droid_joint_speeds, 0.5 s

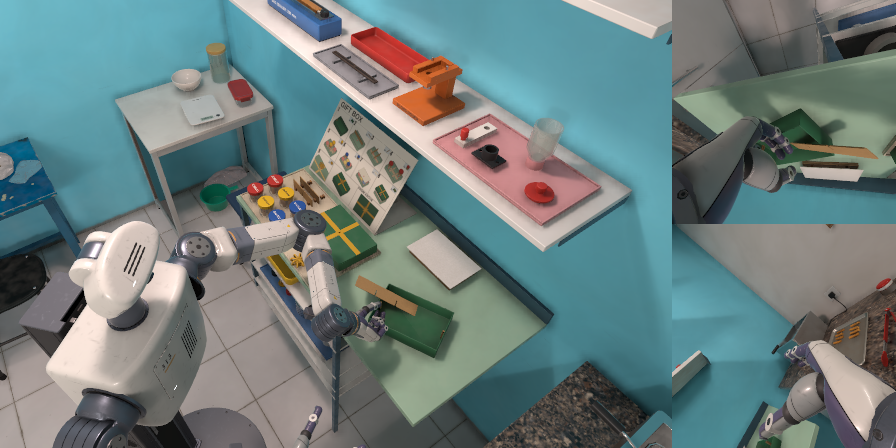R joints 9 16 -14 141 12 -49 98, 500 -82 269, 50 86 3, 86 -50 8, 96, tips 15 -12 123, 21 106 124, 4 106 125, -13 107 122, -28 104 102. L joints 62 47 -73 119 25 -110 -45, 527 318 101, 43 89 -17, -30 31 90, 16, tips 15 -31 125, 24 -62 125, 7 -62 126, -10 -40 66, -21 -39 59. Torso joints 730. Camera 562 -422 1248, -14 66 -74, 98 22 1

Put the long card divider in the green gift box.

[0.01, 0.00, 0.00, 0.00, 0.00, -0.01, 0.00, 0.00, 0.000, 0.000, 0.000, 0.000, 0.000, 0.000, 0.000, 0.000, 0.000, 0.000, 0.000, 0.000, 0.000, 0.000, 0.000, 0.11, 0.15, -0.16, 0.09, 0.23, -0.07, -0.47, 0.84, 0.000, 0.000, 0.000, 0.000, 0.000, 0.000, 0.000, 0.000, 0.000, 0.000, 0.000, 0.000, 0.000, 0.000, 0.000, -0.002]
